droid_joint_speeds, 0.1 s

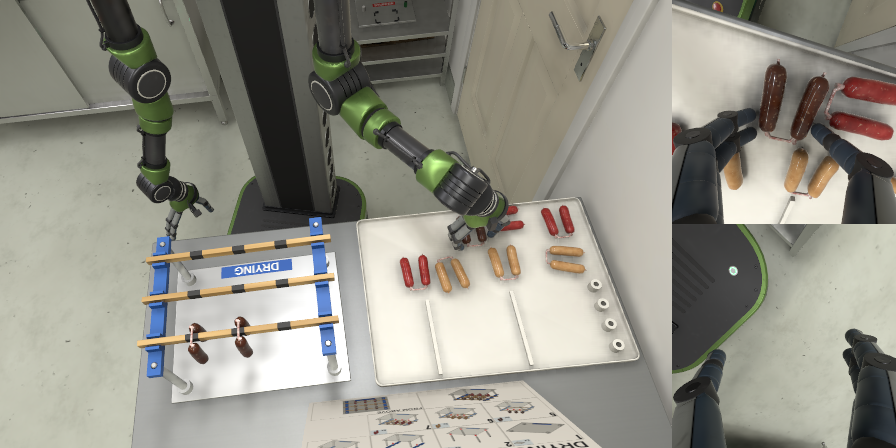R joints 38 -4 28 -1 -54 -1, 146 -272 483, 14 -10 -99, 81 -57 17, 126, tips 0 -75 146, 12 74 147, -12 74 147. L joints 49 -7 101 -37 -77 -112, 270 541 803, 0 0 -100, -41 91 0, 60, tips 0 39 145, 12 -38 147, -12 -38 147. Torso joints 677. Base. Camera 845 383 1820, -48 -13 -87, -16 98 -6

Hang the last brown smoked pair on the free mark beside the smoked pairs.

[0.00, 0.00, 0.00, 0.00, 0.00, 0.00, 0.00, 0.000, 0.000, 0.000, 0.000, 0.000, 0.000, 0.000, 0.000, 0.000, 0.00, 0.00, 0.00, 0.00, 0.00, 0.00, 0.60, 0.000, 0.000, 0.000, 0.000, 0.000, 0.000, 0.000, 0.000, 0.000, 0.000, 0.000, 0.000, 0.00]
